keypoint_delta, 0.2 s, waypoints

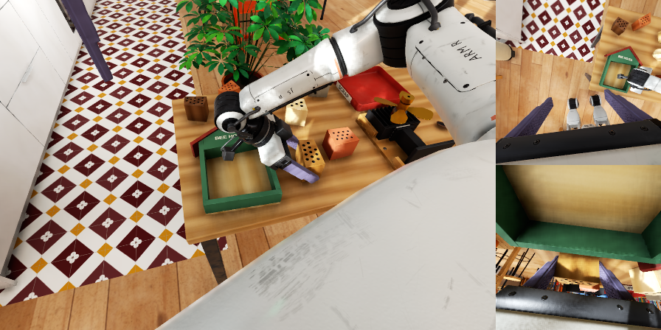R 148 485 388, 70 71 10, -14 0 99, 89. L -231 158 231, 0 100 0, 83 0 56, 128. Base. Head -34 52. Camera 1269, 0 79 62, 100 0 0

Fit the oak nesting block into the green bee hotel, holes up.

R499498500502500484498500516 L495500497 B500500500
